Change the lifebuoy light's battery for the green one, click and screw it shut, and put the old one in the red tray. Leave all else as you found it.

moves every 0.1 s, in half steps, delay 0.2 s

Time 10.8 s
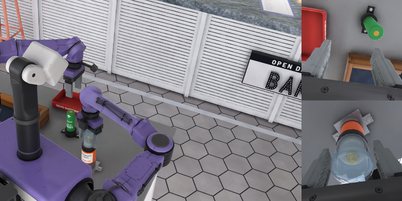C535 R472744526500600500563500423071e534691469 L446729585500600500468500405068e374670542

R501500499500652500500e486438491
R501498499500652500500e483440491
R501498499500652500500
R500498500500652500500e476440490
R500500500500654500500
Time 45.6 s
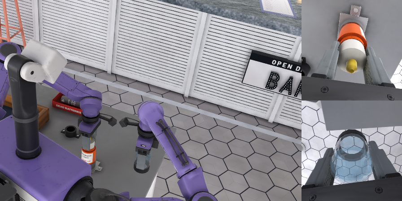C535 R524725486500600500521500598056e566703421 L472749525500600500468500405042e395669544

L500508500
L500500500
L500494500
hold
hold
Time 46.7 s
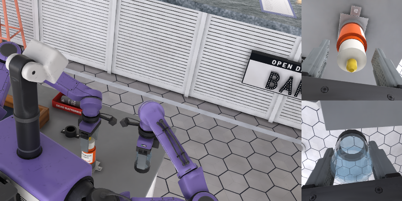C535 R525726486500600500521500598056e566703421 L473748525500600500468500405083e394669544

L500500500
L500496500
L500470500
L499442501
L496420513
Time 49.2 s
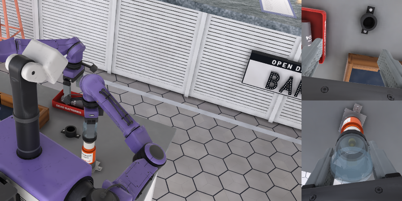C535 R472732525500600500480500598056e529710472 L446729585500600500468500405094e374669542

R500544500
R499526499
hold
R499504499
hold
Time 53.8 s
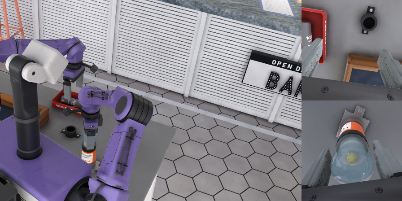C535 R472745525500600499476501597070e510651461 L446729585500600500468500405094e374669541

R500500500500476500500
R500500500500432500500e535522508
R500500500501390501500
R501500501501362501500e562546515
R503500500501352501500
R501500499500350500500e556556515
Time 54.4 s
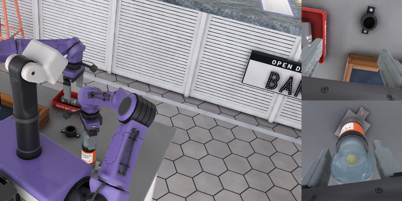C535 R472745525500600500450500587070e513654462 L446729585500600500468500405094e374669541

R500498500500350500500
R500498500500350500500e548560515
R501500501500350500500
R500500500500348500500e538562513
R500500500500348500500
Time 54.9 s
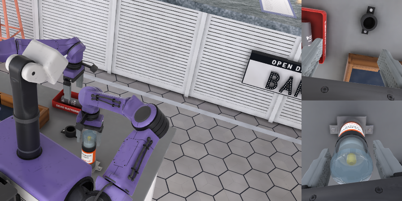C535 R472744525500600500400500493070e526666465 L446729585500600500468500405094e374669541

R500500500500348500500e531566512
R500500500500350500500
R500500500501350501500e524566510
R500500500501350501500
R500500500501348501500e514564509
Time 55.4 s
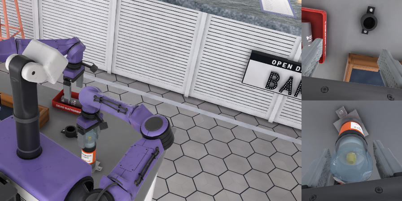C535 R472744525500600499455499410070e532678468 L446729585500600500468500405094e374669541

R500500500500348500500e514566506
R500500500501348499500
R500500500501350499500e506560506
R501500499500350500500e504564504
R501500499500350500500
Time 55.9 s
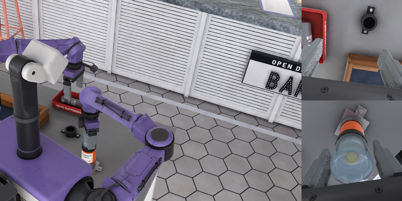C535 R472744526500600500554500416070e534691469 L446729585500600500468500405094e374668542

R500500500500348500500e494564506
R500500500500348500500
R500500500500348500500e491560503
R500498500500350500500
R500500500500350500500e487560501
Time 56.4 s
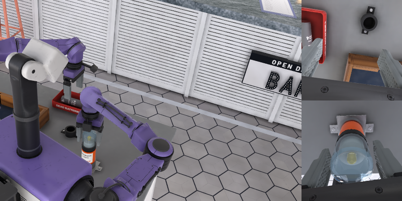C535 R472744525500600500600500494070e534701470 L446729585500600500468500405094e374668542

R500500500500350500500
R500500500500348500500e480562500
R500500500500348500500
R500500500500348500500e472562500
R500500500500374500500
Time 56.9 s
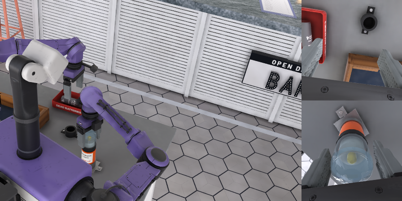C535 R472744526500600500548500588070e530714471 L446729585500600500468500405094e374669541

R500500500500418500500
hold
hold
hold
hold
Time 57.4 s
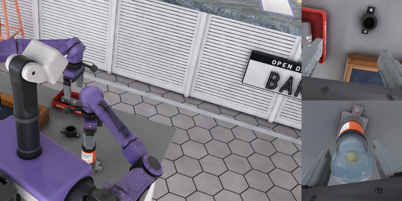C535 R472744526500600500484500599070e527720470 L446729585500600500468500405094e374669541

R500500500500500500460
R500500500500500500460
R500500500500500500460
R500500500500500500490
R500500500500508500490
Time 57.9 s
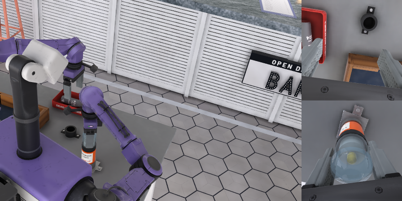C535 R472744526500600500483500598056e527720471 L446729585500600500468500405094e374669541

R500500500500544500490
R500500500500588500500e517468500
R500500500500624500500
R500500500500640500500e524450499
R500500500500646500500
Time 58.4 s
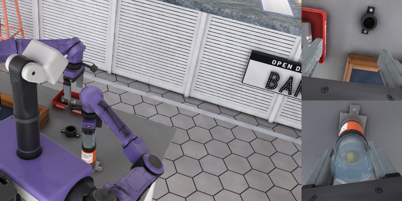C535 R472744526500600500509500600056e528718471 L446729585500600500468500405094e374669541

R500500500500646500500e518448499
R500500500500648500500
R500500500500648500500e513446499
R500500500500648500500
R499500499500646500500e510442496
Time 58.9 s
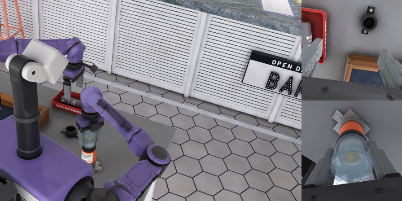C535 R472744526500600500588500547055e532708470 L446729585500600500468500405094e374669542

R499500499500646500500
R499500499500646500500e506444494
R499500499500648500500
R499500499500648500500e496442496
R499500499500648500500
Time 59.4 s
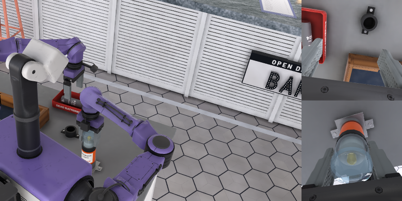C535 R472744526500600500582500442055e534694469 L446729585500600500468500405094e374668542

R499500499500646500500e492442494
R499500499500646500500
R499500499500646500500e486444494
R499500499500648500500
R499500499500648500500e482446493
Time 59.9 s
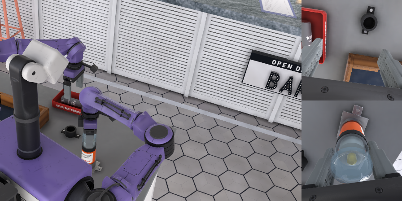C535 R472745526500600500505500400055e533684468 L446729585500600500468500405094e374669541

R499500499500648500500
R499500499500646500500e475444491
R499500499500646500500
R499500499500646500500e466444488
R499500499500648500500
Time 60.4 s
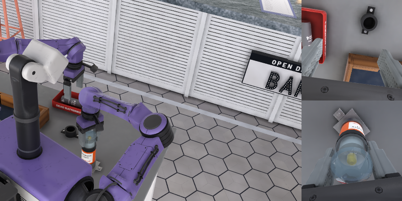C535 R472745526500600500418500443055e530672467 L446729585500600500468500405094e374669541

R499500499500648500500e461448488
R499500499500648500500
R499500499500646500500
R499500499500646500500e448450486
R499500499500646500500
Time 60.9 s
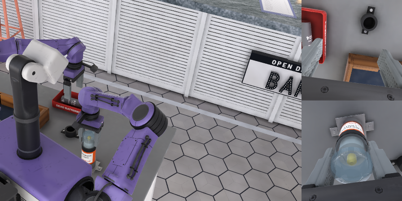C535 R472745526500600500408500539055e522661464 L446729585500600500468500405094e374669541

R499500499500648500500
R499500499500640500500e441462485
R500500500500604500500
hold
hold
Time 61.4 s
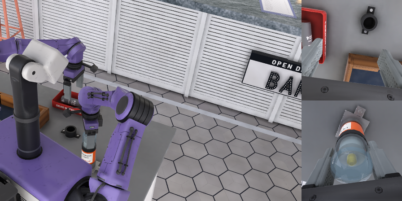C535 R472745526500600500487500599056e509651461 L446729585500600500468500405094e374669541

hold
hold
hold
R500500500500508500539
hold
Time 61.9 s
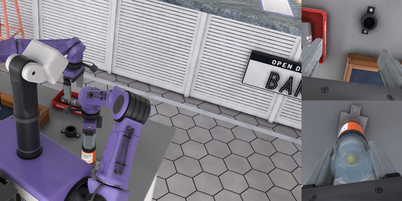C535 R472745526500600500495500600055e508650461 L446729585500600500468500405094e374669541

hold
hold
R501484499500498500500
R501454499500488500500
R500418497500476500500
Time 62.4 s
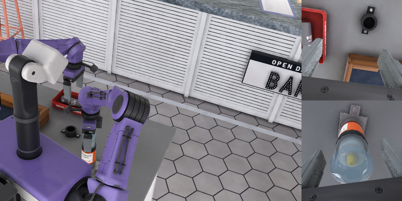C535 R472745526500600500498500600094e508650461 L446729585500600500468500405094e374669541

R499390496500462500500e522476468
R503384480500452500500e532474461
R508400456500448500500e543470450
R515430432500452500500e548470440
R517460417500462500500e550472437
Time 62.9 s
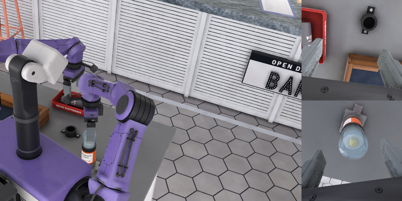C535 R472728524500600500477500597094e511646456 L446729585500600500468500405094e374669541

R515484424499472499500
R509496449
hold
hold
hold
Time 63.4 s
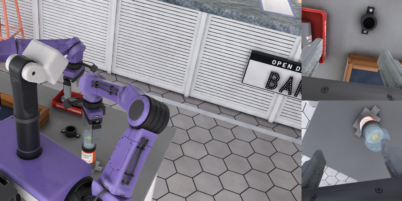C535 R475721511500600501456499590094e519641445 L446729585500600500468500405094e374669541

hold
hold
hold
hold
R500500500
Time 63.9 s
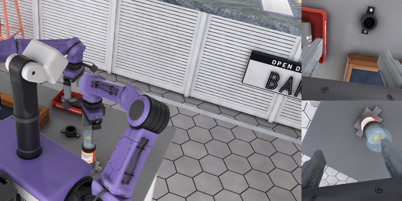C535 R475721511500600500456500590094e519641445 L446729585500600500468500405094e374669541

hold
hold
hold
hold
hold
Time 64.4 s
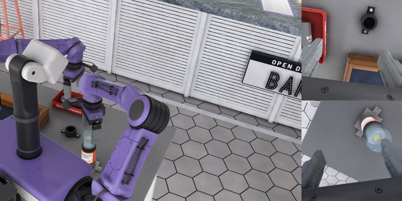C535 R475721511500600500456500590094e519641445 L446729585500600500468500405094e374669541

hold
hold
hold
hold
hold
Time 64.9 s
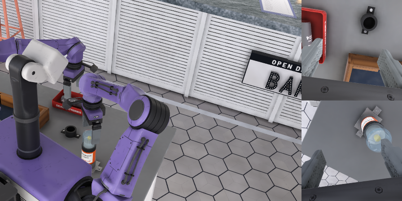C535 R475721511500600500456500590094e519641445 L446729585500600500468500405094e374669541

done
